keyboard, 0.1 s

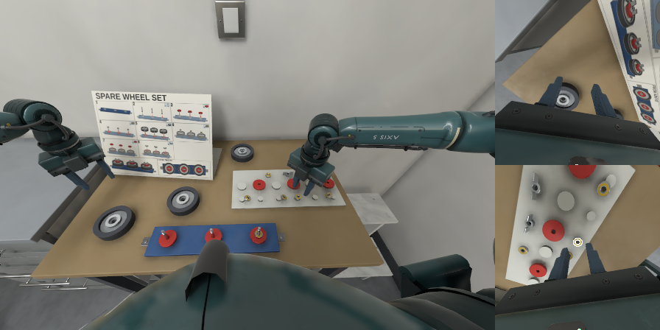R 169 416 318, -1 100 0, 68 0 -74, 32. L -448 379 320, 1 100 0, 74 0 67, 55. Base. Head -10 45. Camera 484, 0 70 71, 100 0 0

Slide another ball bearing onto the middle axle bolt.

R> f10
